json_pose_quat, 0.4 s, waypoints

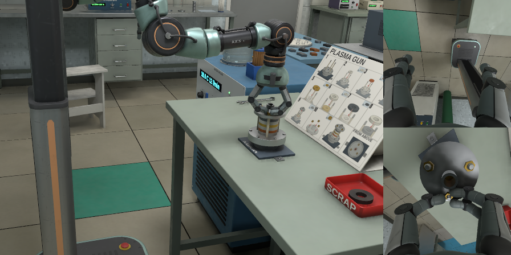R 482 -333 121, 0 0 -100, 88 -48 0, 6, tips 0 -11 127, 12 12 128, -12 11 128. L 276 291 225, 0 0 -100, 0 -100 0, 126, tips 0 75 145, 12 -74 147, -12 -74 147. Base. Camera -148 -1393 554, 32 87 -37, 94 -33 4
{"right": {"position": [0.482, -0.333, 0.121], "rotation": [0.000, 0.859, 0.512, 0.000], "gripper": 0.006, "thumb": [0.000, -0.011, 0.127], "index": [0.012, 0.012, 0.128], "middle": [-0.012, 0.011, 0.128]}, "left": {"position": [0.276, 0.291, 0.225], "rotation": [0.001, 1.000, -0.001, -0.002], "gripper": 0.126, "thumb": [0.000, 0.075, 0.145], "index": [0.012, -0.074, 0.147], "middle": [-0.012, -0.074, 0.147]}, "base": [0.000, 0.000, 0.000]}

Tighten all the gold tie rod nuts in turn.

{"right": {"position": [0.484, -0.334, 0.118], "rotation": [0.000, 0.783, 0.622, 0.000], "gripper": 0.016, "thumb": [0.000, -0.018, 0.130], "index": [0.012, 0.016, 0.130], "middle": [-0.012, 0.015, 0.130]}}
